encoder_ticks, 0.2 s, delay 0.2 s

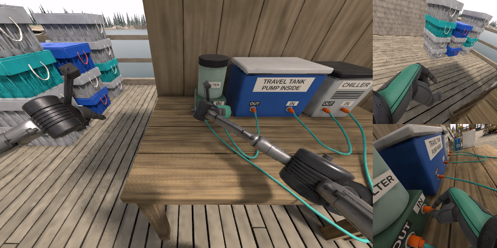R joints 70 19 -64 76 -1 -98 150, 705 -167 68, 78 -2 -62, -2 -100 0, 0, tips 16 41 124, 16 62 126, 7 44 70, -10 41 62, -22 40 56. L joints 45 68 -31 135 24 -100 138, 520 316 167, 73 -14 -67, -18 -98 1, 16, tips 15 -25 124, 16 -69 125, 6 -43 74, -10 -41 66, -21 -39 59. Torso joints 213. Base. Head 0 30. Camera 163 -1 423, 78 0 -63, 0 -100 0
2849,2261,1319,2915,2032,939,3755,0,16,41,124,16,62,126,7,44,70,-10,41,62,-22,40,56,2565,2825,1698,3584,2319,910,3613,16,15,-25,124,16,-69,125,6,-43,74,-10,-41,66,-21,-39,59,213,0,0,2048,2048,2384

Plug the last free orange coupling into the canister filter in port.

2848,2260,1319,2917,2033,938,3755,12,16,26,124,15,68,125,7,43,73,-10,40,65,-21,39,59,2564,2825,1698,3584,2320,911,3613,16,15,-25,124,15,-68,125,6,-43,74,-10,-41,66,-21,-39,59,213,0,0,2048,2048,2384
